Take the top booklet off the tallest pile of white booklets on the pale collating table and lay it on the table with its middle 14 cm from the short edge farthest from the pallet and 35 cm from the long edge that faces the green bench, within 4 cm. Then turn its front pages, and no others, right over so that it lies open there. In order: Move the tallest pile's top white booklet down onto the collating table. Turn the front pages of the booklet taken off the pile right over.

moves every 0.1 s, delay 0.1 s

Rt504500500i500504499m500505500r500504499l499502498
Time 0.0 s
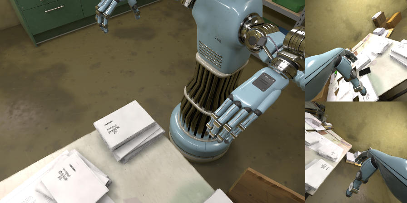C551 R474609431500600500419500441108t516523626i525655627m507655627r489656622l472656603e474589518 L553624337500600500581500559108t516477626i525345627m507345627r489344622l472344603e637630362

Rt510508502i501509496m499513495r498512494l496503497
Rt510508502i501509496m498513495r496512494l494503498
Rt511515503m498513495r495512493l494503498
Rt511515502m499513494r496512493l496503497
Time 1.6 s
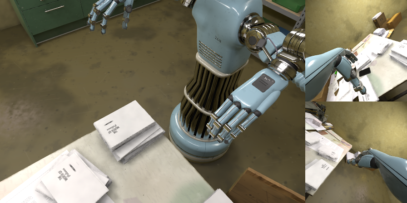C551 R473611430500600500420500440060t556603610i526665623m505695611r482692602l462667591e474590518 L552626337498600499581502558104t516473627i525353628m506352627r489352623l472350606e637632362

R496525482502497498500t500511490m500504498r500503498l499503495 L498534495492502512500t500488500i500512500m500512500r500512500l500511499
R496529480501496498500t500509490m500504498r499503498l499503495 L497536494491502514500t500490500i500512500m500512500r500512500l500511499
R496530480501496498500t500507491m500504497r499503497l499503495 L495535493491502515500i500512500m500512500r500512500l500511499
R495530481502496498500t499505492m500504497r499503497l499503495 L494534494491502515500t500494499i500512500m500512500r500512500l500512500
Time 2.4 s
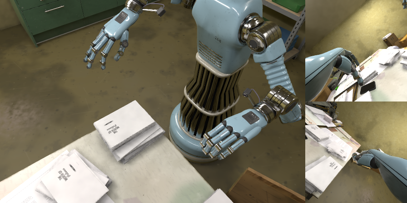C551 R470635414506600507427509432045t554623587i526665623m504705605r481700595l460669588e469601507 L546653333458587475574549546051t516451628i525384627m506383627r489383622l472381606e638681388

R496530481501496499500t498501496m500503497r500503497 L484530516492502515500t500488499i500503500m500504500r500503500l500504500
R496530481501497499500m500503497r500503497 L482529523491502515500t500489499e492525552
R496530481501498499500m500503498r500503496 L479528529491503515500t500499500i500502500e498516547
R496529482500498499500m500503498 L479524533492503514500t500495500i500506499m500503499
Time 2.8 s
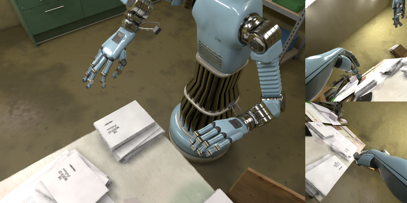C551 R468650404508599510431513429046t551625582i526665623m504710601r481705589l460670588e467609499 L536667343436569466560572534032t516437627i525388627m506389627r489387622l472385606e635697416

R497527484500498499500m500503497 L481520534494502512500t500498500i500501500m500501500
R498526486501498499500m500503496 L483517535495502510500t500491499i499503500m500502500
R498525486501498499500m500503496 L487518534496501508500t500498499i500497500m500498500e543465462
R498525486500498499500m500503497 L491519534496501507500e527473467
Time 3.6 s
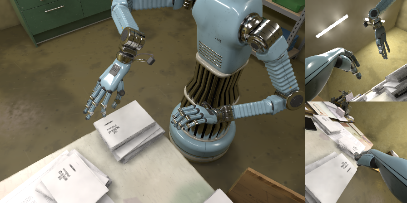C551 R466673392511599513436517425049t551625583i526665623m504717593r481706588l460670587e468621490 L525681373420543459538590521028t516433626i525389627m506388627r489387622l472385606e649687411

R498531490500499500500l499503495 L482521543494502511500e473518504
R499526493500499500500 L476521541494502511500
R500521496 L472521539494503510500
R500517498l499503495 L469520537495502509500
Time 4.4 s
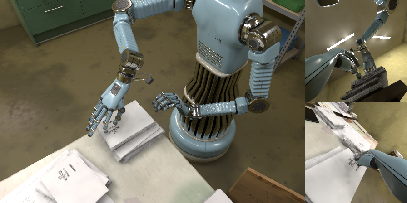C551 R465691388511599513437517424050t551625583i526665623m504718591r481706588l460672584e469632485 L505696404410514458513599506028t516433626i525389627m506388627r489388622l472385606e621702419

R500505501i499500500l499503495 L490503505
Ri499499501l499503495
Rl499503495 L499500500500500499500
Ri500498502l498503495
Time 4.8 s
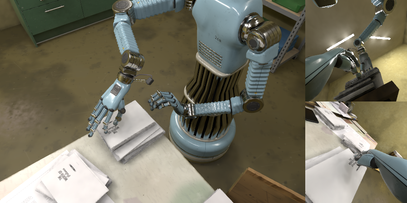C551 R465691387510599512437516424050t551625583i525665623m504718591r481706588l459675579e469633486 L501697407410514458512599506028t516433626i525389627m506388627r489388622l472385606e616703420

Rl498502495
R497500499i500497502l498502495
R493495496 L499500499
R487496492i500498501 L499500498
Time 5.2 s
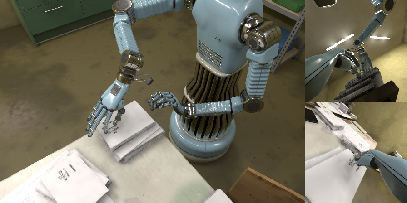C551 R464691387510599512437516424049t551625583i525663625m504718591r481706588l457676577e470633485 L501698406410514458513599506028t516433626i525389627m506388627r489388622l472385606e616703420

R484499488i500501499e503495489
R488503490l500503495
R494506496
R501505502i500501499l499502495
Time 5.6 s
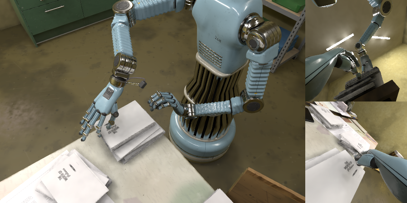C551 R459691383511598514437518424049t551625583i525664624m504718591r481706588l457677574e471632482 L501698406410514458513599506028t516433626i525389627m506388627r489388622l472385606e616703420

R507502506l500499501
R513500509l501498503
R517500513l501498504
R519500514i500500501
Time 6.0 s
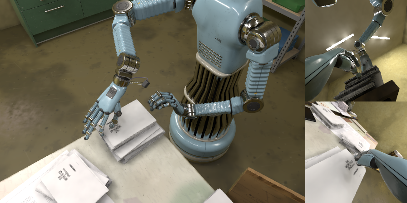C551 R462692386511599513437517424050t551625583i525665623m504718591r481706588l457677574e470633483 L501698406410514458513599506028t516433626i525389627m506388627r489388622l472385606e616703420

R520500515i500499501
R517500513i500498502
R513500510i500497502
R508500506i500497502
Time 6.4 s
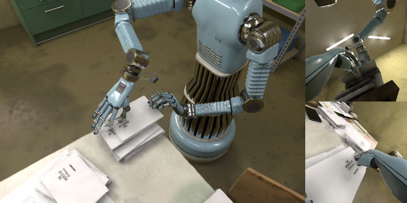C551 R470692391511599513437516424050t551625583i525665624m504718591r481706588l457676576e469634488 L501698406410514458513599506028t516433626i525389627m506388627r489388622l472385606e616703420

Ri500497501
Ri501497500
Ri501498499
hold
Ri500501500
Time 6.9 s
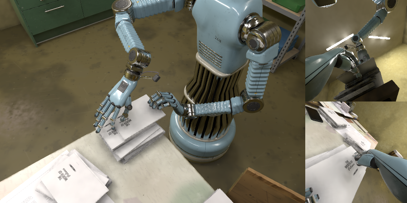C551 R471692393511599513437517424049t551625583i526663623m504718591r481706588l457676576e469634489 L501698406410514458513599506028t516433626i525389627m506388627r489388622l472385606e616703420

R500498500 Lt500497502i500505501m500505501r500505500l500505500
R499494499i499500502e499492499 Lt500495500i500505500m500505500
R498488498i499501501 Lt500494499i500505500m500505500r500505500l500505500
R498479498 Li500505500m500505500r500505500l500505500
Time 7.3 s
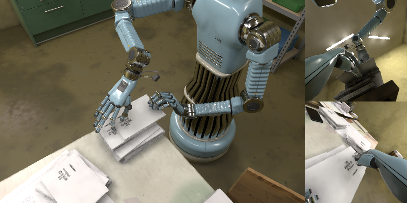C551 R471690392511599513437517424050t551625583i525665624m504718591r481706588l457676576e468631488 L501698406410514458513599506019t516429627i525394627m506393627r489392622l472390606e616703420

R498471499i500500499 Lt500498500i500505500m500505500r500505500l500505500
R499464500 Lt500503501i500505500m500505500r500505500l500505500
R500459501 Li500505500m500505500r500505500l500505500
R500458502 Li500505500m500505500r500505500l500505500
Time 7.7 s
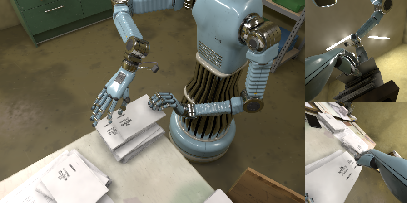C551 R470678392511599513437517424050t551625583i525665623m504718591r481706588l457676576e468626488 L501698406410514458513599506012t516428627i525399627m506399627r489398623l472396606e616703420

R500459503e500475502 Li500505500m500505500r500505500l500505500
R499462506 Li499500500m500501500r500505500l500505500
R499468507500499500500 L500499500t501490497i499502499r500504500
R499482505500497500500 L500494500499500501500t501483495i499506498m500502499r500503500
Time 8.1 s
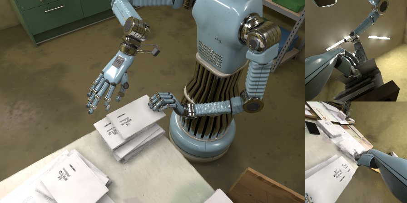C551 R470660394511599513437517424050t551625583i525665623m504718591r481706588l457676576e468616490 L501697406410514458513599506011t516430627i524403627m506403627r489404623l472403606e616703420

R501494501499495500500 L501487499499500502500t502479492i499510497m500505498r500503499
R505499499498493500500 L503478497499501504500t501483493i499510497m500505498r500503499
R509499499498492501500 L506473493498502505500i498511496m500505498r500504498l500501500e506496487
R513500498498492501500 L514472482498503505500t501485494e512492477
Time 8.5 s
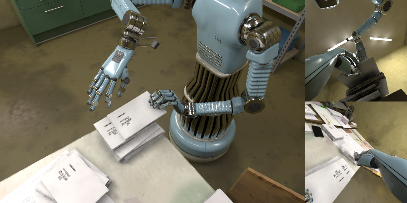C551 R472657394509599512445515418050t551625583i525665623m504718591r481706588l457676576e467615493 L502689405409509460508600503000t517421625i525404627m507404627r489405623l472404606e618702417

R517501497498491501500 L521475471498504505500t501485494l501502500
R520501496498491501500 L526484465498504504500
R522501496498491500500 L528492462499503503500i498513495r500503499
R525502496498491500500 L529498461500503502500
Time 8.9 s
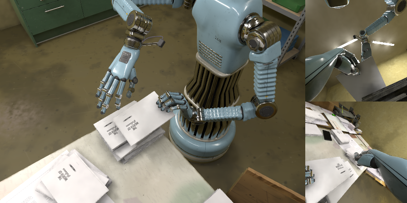C551 R478658393506599510455512411050t551625583i525665623m504718591r481706588l457676576e467616494 L511682393407504464504600501000t517420625i524403627m507404627r489406622l473405606e624698408

R527503495498491500500 L529503460500503501500
R527503495498492501500 L529507460500503501500
R526504495498492501500 L528509461500502500500
R526505495498492500500 L527512462500502499500e509484481
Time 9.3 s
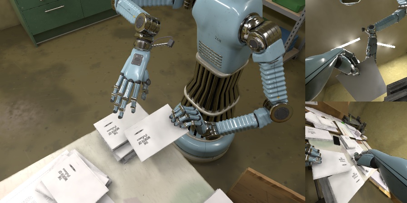C551 R490659390504600508467509406050t551625583i525665623m504718591r481706588l457676576e467618492 L524683375405503469503600501000t517420626i525403627m507404627r489406622l473405606e633690398

R526506496498491500500 L526515463e506486483
R525507495498491500500 L525519464500501499500
R523507495498491500500 L524524466501501498500
R520508496498491501500e501504495 L521530470501501496500
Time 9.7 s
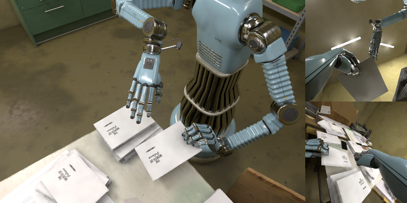C551 R501662388503600505480506402050t551625583i525665623m504718591r481706588l457676576e468621488 L535690360404505472505600501000t517420626i525403627m507404627r489406622l473405606e636684390

R518510497498491501500 L518534476501501495500
R514511497498491500500 L511535484502500495500
R510510498498492500500 L505533492502499495500
R505509499498493500500 L501527497502499495500
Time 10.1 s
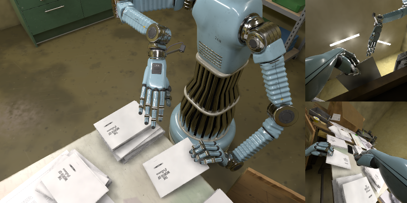C551 R508667386501600502494502400050t551625583i525665623m504718591r481706588l457676576e468624487 L542706350404513473512599503000t517420626i525404627m507404627r489405622l473405606e631686389

R502508499498494500500 L500521500501500495500
R499507499499496500500 L500514501501500497500
R499504500499498500500 L500508500
hold
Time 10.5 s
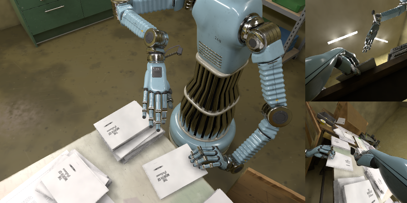C551 R508670385500600500501500400050t551625583i525665623m504718591r481706588l457676576e468627488 L542713350405517474516599505001t516421626i525405627m507403626r489405622l473405606e627688390

R500500501
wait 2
R500501499 Lt502488495i498508497m499504499r500502500
R501502499 Lt500497499i500502500m500501500r500501500
R502503498 Lt500501500i500499500m500499500r500499500l500499500
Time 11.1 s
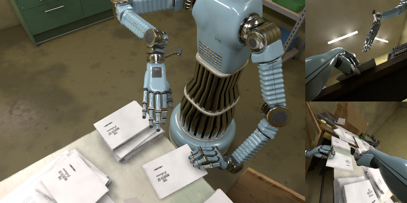C551 R508670385500600500501500400050t551625583i525665623m504718591r481706588l457676576e468627488 L542713350405517474516599505001t516421626i524405627m507403626r489405622l473405606e627688390

R502504497 L501501501t499507500i500497500m500497500r500497500l500496500
R503506496 L508500505501500497500t500505500i500494500m500493500r500495500l500493500
R504508496500499500500 L515499508501500495500t501514501i500480500m500477500r500476500l500480501
R505508496 L519498510501500495500t501524503i500468500m500473501r500464499l500465501
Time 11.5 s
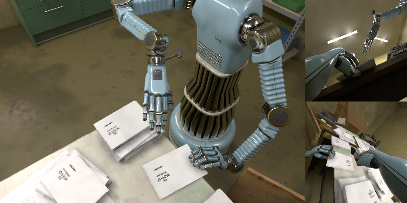C551 R509672384501600500501500400050t551625583i525665623m504718591r481706588l457676576e469629487 L543713351405519474518598505010t516426626i525400627m507400627r489401623l473401606e630687390

R503509495 L519498509502500494500t500522502i500472499m500480501r500475500l500476501
R503510495 L514499507503498491500t499514501i500485500m500487500r500487499l500486498
R504510496 L508499505504497488500t499509500i500496500l500493498
R503510497 L505499504505497486500t500504498e528475498
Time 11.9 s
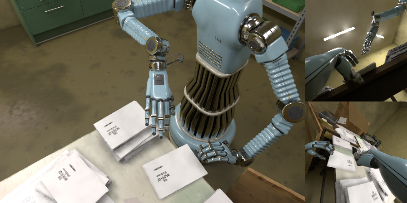C551 R511676382500600500502500400050t551625583i525665623m504718591r481706588l457676576e469632484 L551713354409530473529595509065t516451630i525368627m507372628r489369623l473370608e643681392

R502510497 L505499504506497486500t500500498e525474497
R502510496 L505500504506497486500
R503511497 L505500504505497486500
R503511497 L505500504505497486500
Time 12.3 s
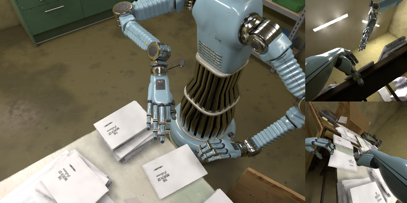C551 R512681380500600500502500400050t551625583i525665623m504718591r481706588l457676576e471636482 L554715356420554473550584520070t516454628i525367627m507368627r489367622l473365606e656668391

R502510497 L505500503505496486500
R502510498 L504499503505496486500
R502511498 L504500503505497486500
R502511498 L504500503505497486500
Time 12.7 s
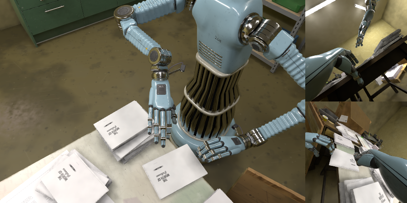C551 R513685379500600500502500400050t551625583i525665623m504718591r481706588l457676576e472638481 L556715357434570473564571529070t516454628i525367627m507368627r489367622l473365606e662661393

R502510498 L504500503505496486500
R501510498 L504500503505496486500e512492513
R501511498 L503501503505497487500
R502512499 L499500501
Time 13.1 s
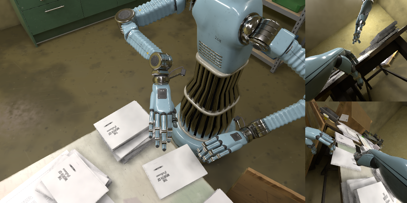C551 R514690378500600500502500400050t551625583i525665623m504718591r481706588l457676576e473642481 L559717359452585477576553538070t516454628i525367627m507368627r489367622l473365606e668655397

R502511499 L494499498501499498500
R500511498e501504498 L488499494
R500511499 L485500493
R501511499 L484498491
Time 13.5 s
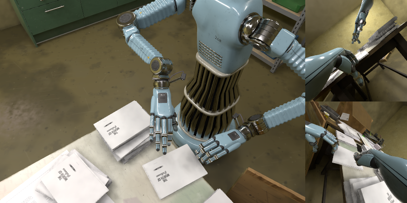C551 R514696377500600500502500400050t551625583i525665623m504718591r481706588l457676576e474645480 L556717357458588479579547540069t516454628i525367627m507369627r489367622l473365606e667660399

R501511499 L483496491m500499500
R501511500 L481496490
R501510500 L480497489
R500509500 L480499490
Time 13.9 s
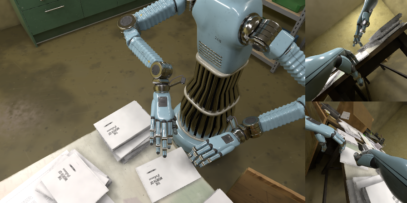C551 R515700377500600500502500400050t551625583i525665623m504718591r481706588l457676576e475648480 L549716354458588479579547540069t516454628i525368627m507368627r489367622l473365606e663661394

R500508500 L482499491
R500505500 L486499494
R500503500 L491500495
R500502500
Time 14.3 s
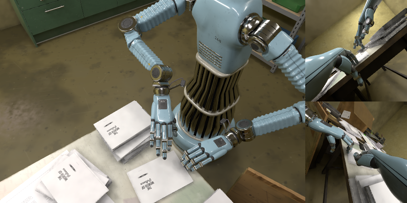C551 R515704377500600500502500400050t551625583i525665623m504718591r481706588l457676576e476650480 L541715350458588479579547540070t516454628i525368627m507368627r489367622l473365606e656662386

Lm499500500
hold
hold
R501501500 L500496502501497499500
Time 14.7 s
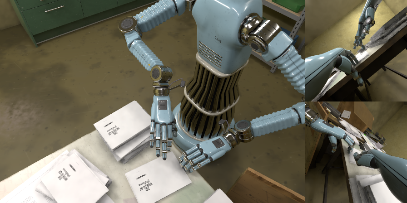C551 R515704376500600500502500400050t551625583i525665623m504718591r481706588l457676576e476650480 L540716349458588479579547540070t516454628i525368627m506368627r489367622l473365606e656662386

R501502499 L501492502502492498500m501500500
R501504498 L504490498502488497500
R501505498 L507490493503485496500
R501506499 L509491484503484495500
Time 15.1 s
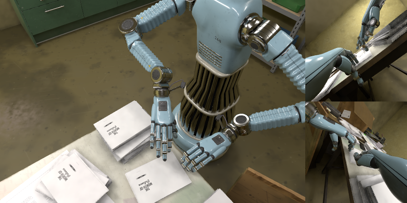C551 R515705376500600500502500400050t551625583i525665623m504718591r481706588l457676576e476651479 L542712349464590476574543552070t516454628i525368627m507368627r489367622l473365606e655657381

R501506500 L510493474503484495500
R500505500 L507497465503486496500
R500504500 L504502461503489497500
R500503500 L498507469501493498500
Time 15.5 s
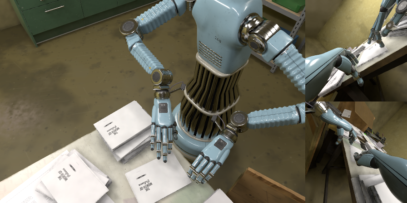C551 R515708375500600500502500400050t551625583i525665623m504718591r481706588l457676576e477653479 L546711336476593474562535570070t516454628i525368627m507368627r489367622l473365606e651652375

R500502500 L493510482500496499500
R500503500 L493509495
R500505500 L496505503
R501505501 L497503506t501500500
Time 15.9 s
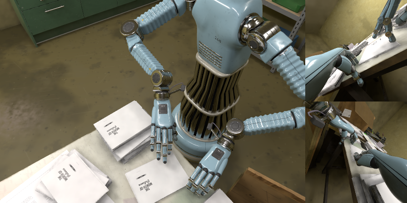C551 R515709375500600500502500400050t551625583i525665623m504718591r481706588l457676576e477654479 L544714329479594474559534573070t515455628i525368627m507368627r489367622l473365606e646655373

R500504500 L496502507
R500502500
Ri501500501 Lt501499500m499501500
hold
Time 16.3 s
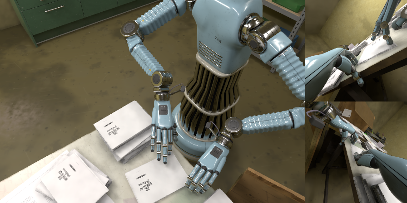C551 R516711375500600500502500400050t551625583i525665623m504718591r481706588l457676576e478655479 L543714331479594473559535573072t516455628i524367627m507367627r489367622l473365606e646656374

Ri502499502 Li501501500
Ri501498502 Li501502500m500502501
hold
Ri500497501
R500499500i500497500 L499502502
R499498502i499498499 Lt500499500
R495498509
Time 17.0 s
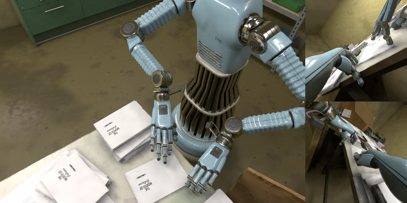C551 R515710375500600499502499400049t551625583i526664624m504718591r481706588l457676576e478655479 L543714331478594473559535573070t516454628i525368627m506367627r489367622l473365606e646657374

R492499515i499502499 Li500501501
R494501512i500502500
R498502504 Lm501503501
R501502498
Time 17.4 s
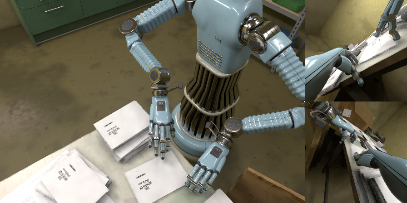C551 R513710380500600500502500400050t551625583i525665623m504718591r481706588l457676576e476654484 L543714331478594473559535573070t516454628i525368628m506367627r489367622l473365606e646657374

R502501496 Lm501502500
hold
Lm500502500
hold
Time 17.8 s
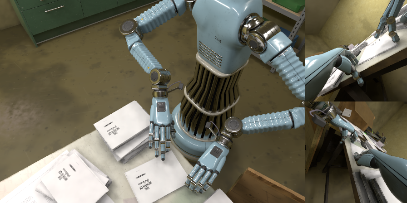C551 R514711379500600500502500400050t551625583i525665623m504718591r481706588l457676576e476655483 L543714331478594473559535573070t516454628i525368627m507368627r489367622l473365606e646657374

Li500500499
hold
Ri501501500
Lt499500500
R500500499e500496498
R501500498
R502500497i500501499 Li500500501
R502500496 Lt501500500i500500501
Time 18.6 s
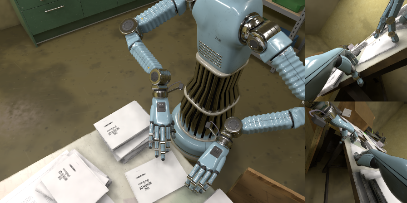C551 R514710378500600500502500400049t551625583i525664624m504718591r481706588l457676576e476654482 L543714331478594473559535573070t515455628i525368627m507368627r489367622l473365606e646657374

R502498497i501503497
R501495498i501505497
R501491497497500499500i502507496 Lm499502501
R501487497494500497500 L499502502t500499500
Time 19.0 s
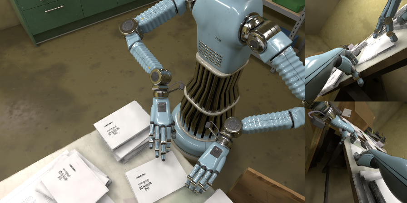C551 R514709378500600500502500400049t551625583i525663623m504718591r481706588l457676576e477653481 L543714331478594473559535573071t516455628i524366627m507368627r489367622l473365606e646657374

R502487497491499496500 L499502502
R503488496490499495500i503506497 Lt500499500i501503500m500501500
R503493496493500496500i503505498
Li502504500
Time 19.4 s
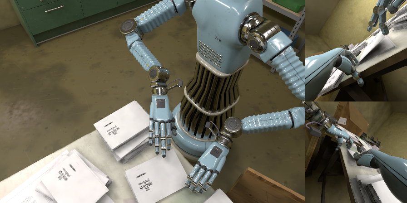C551 R515704376507599486501486401049t551625583i526664623m504718591r481706588l457676576e477657487 L543714331478594472558535573071t516455628i524365627m506369627r489367622l473365606e646657374

Ri502504499 Li502505501
R502500499
Ri501506498 Li501506501m500499500
Ri501507496
R502500498500499499500i500509495 Lt501501500i501504501m500497500r500498500l500498500
R504496495495499497500i501510494
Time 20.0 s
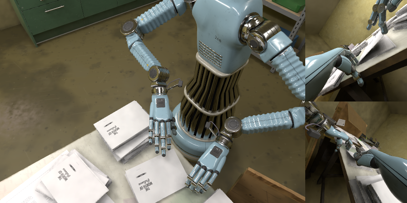C551 R515704376507599486501486401049t551625583i525664624m504718591r481706588l457676576e477658487 L543714331478594472558535573071t516455628i525366627m506368627r489367622l473365606e646657374

R505492491491499495500i502510493 Lt500502500l500498500
R505491490489499495500i501502498
R505490490489500495500i500494503
R506490488491500495500i499493504 Li500504502
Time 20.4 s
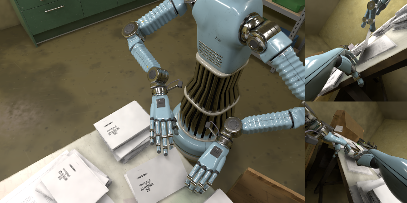C551 R517701372513596475501474403054t551625583i526673618m504718591r481706588l457676576e479663489 L543714331478594473559535573074t516456628i526366627m506366627r489365622l473362606e646657374

R507491486492500495500i499495503 L501502501
R508491485492500496500 Li500503501
R509492484493500497500i500499501 L501502501
R510493483495500497500i500499501 L506499499
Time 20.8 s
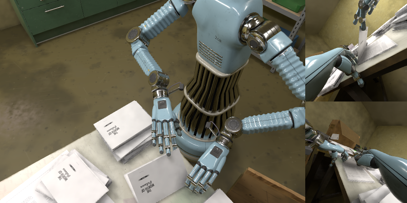C551 R521696365520590461498461408050t551625583i525666623m504718591r481706588l457676576e485671487 L543714331478594473559535573073t516457628i525368628m506366627r489365622l473362606e646656374

R510493481496501498500 L513494497i500501500e511489502
R511492478496501498500 L519489501499500501500e517486506
R513493476497500499500 L521485507497500503500i499497499
R513493475 L518481510494500505500
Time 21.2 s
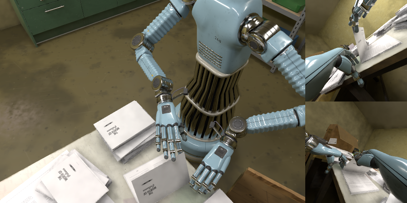C551 R525693356523587456496456410050t551625583i525665624m504718591r481706588l457676576e490673479 L549711331477593472559536573073t516457628i525369628m506366627r489365622l473362606e652651376

R513495475e511495474 L515479509492500506500
R513496475 L510481507492500506500i500499500
R514498475 L506485505492500506500
R513501475 L503489502494500505500
